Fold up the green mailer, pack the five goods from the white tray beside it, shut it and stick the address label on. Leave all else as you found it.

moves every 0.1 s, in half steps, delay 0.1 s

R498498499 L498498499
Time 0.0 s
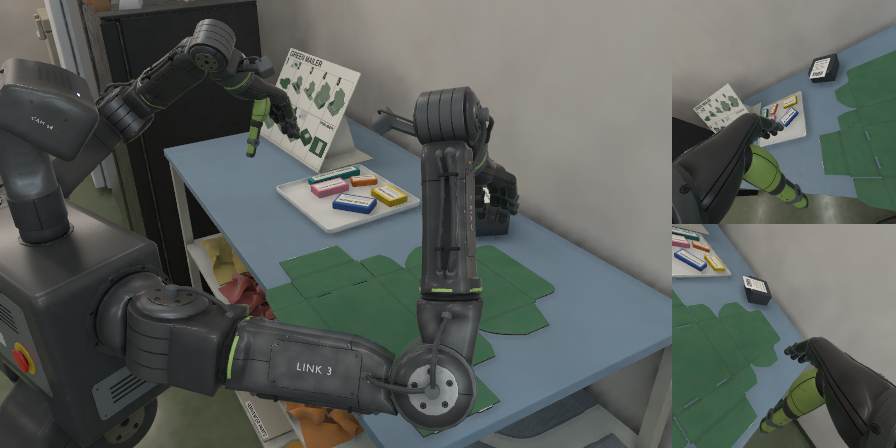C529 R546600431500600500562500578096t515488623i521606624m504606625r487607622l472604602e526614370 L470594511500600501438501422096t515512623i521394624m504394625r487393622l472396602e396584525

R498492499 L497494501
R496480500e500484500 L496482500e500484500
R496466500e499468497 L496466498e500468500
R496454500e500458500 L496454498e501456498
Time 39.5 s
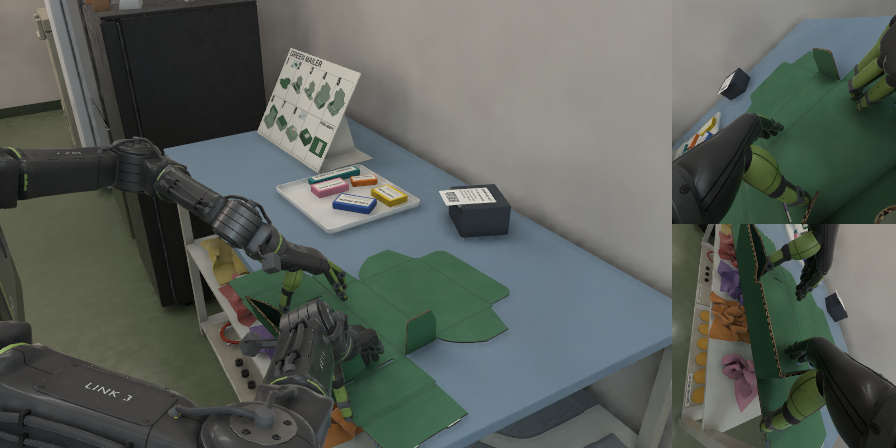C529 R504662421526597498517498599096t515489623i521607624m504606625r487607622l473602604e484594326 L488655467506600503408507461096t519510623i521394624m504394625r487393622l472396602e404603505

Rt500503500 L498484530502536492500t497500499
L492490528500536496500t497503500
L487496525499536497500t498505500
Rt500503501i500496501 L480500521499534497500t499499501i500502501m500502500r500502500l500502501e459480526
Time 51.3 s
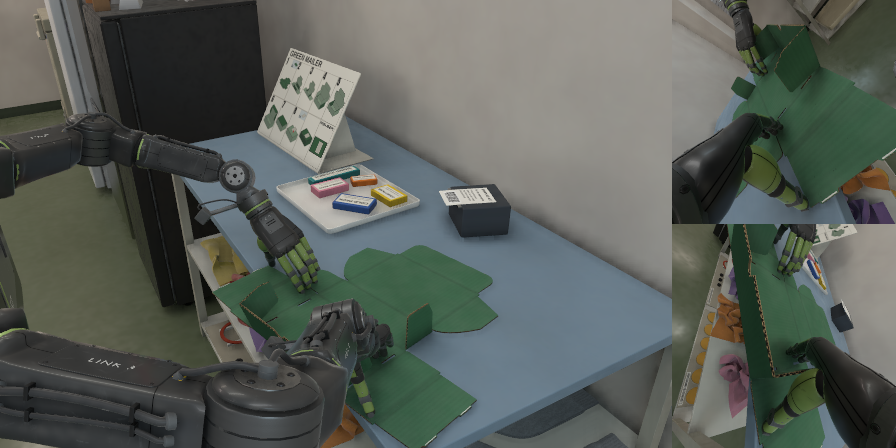C529 R509663423526597500506499600096t511487622i519609623m501611624r487607622l472604602e486588329 L474662501522597513444501583096t515513623i521393623m506394624r487393621l472396602e383596519

R470524484491518504500t507501501i505499500m504492502 L528518510506516505500i500503501
R470524484491518504500i505499501m504491503e499508497 L528518510506516505500i500503501m498499502
R476522485493514505500t508501501i505497502m504489503 L525520508506514505500i500503501
R481522488494510503500t508502501i505496502m504488503 L520520506506510505500m498498501
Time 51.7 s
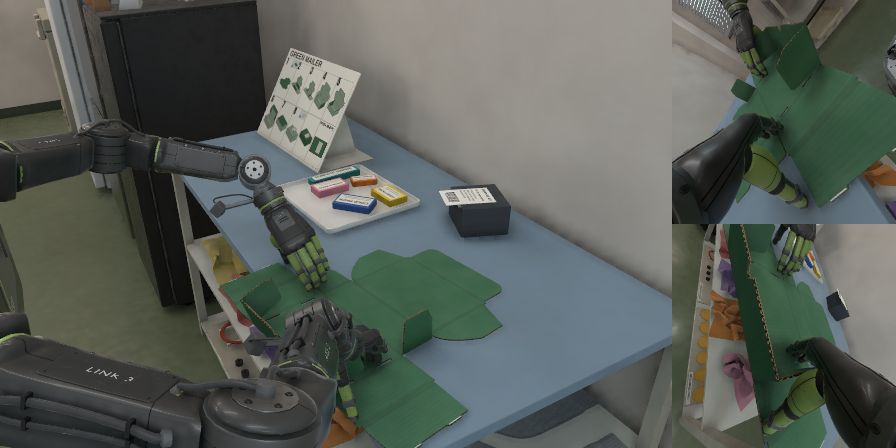C529 R504663421525597496519499598096t512487622i521611622m502613624r487607622l472604602e485590327 L480662503523597509455502589096t516512623i522394624m505394625r487393621l472396602e390598515

Rt508502501i504495502m504487503 L512520504m498499501
R491524491491502504500i503496502m503487502 Li499503501m498499501
Rt507504501i502495502m503486502 Li499504501m498499501
Rm503485502 Li499505501
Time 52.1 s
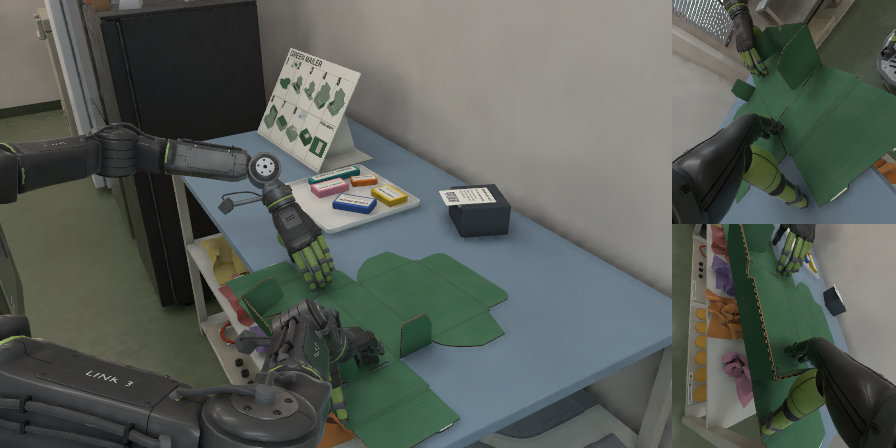C529 R503663421525597496523498597096t515486622i522609623m504610625r487607622l472604602e485590327 L481662503524597508459502591096t516512623i522393624m504393625r487393621l472396602e392599514

Rt506504501i502494502 Li498506502
Rm503486502 Li498507502
Rt505505502i501493502m502486502 Li498509503
Rm502486502 L504518502t499501500i499510502m500501500
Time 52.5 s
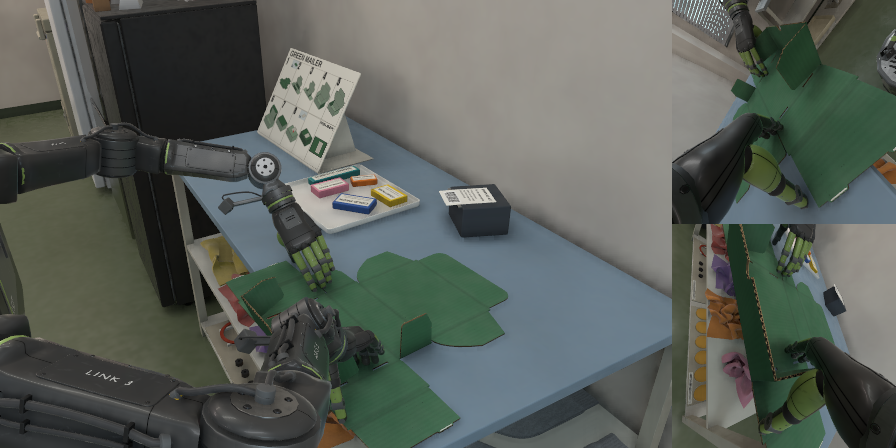C529 R503662421525597496523498597096t516486622i522608623m504608625r487607622l472604602e485590327 L481662503523597508459502591096t516512623i521393624m503392626r487393621l472396602e392599514

R494524490t504505502i501492503 Li499510503
R503510495493494505500i501492503 Li499511503m501501500
R514490503493486505500t504506502 Li498512503
R520494506494484503500i500493502m502490502
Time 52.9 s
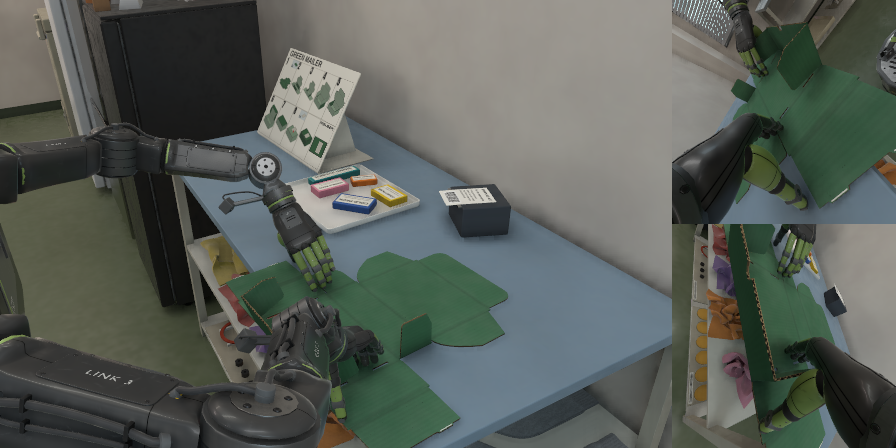C529 R503662421524597496519499598096t519489623i522605625m505601626r487607622l472604602e485588328 L482662503523597508459502591096t515513623i521394624m503393626r487393621l472396602e393599514

R519510507495488502500t498501500i500496501m500500501 Li498513503m501500499
R509520505t496497499i499502499m498509499
R504528500t496496499i499505499m498511499 L500520504i498513503
R502530496i499506498m498510498 L502520505507500504500
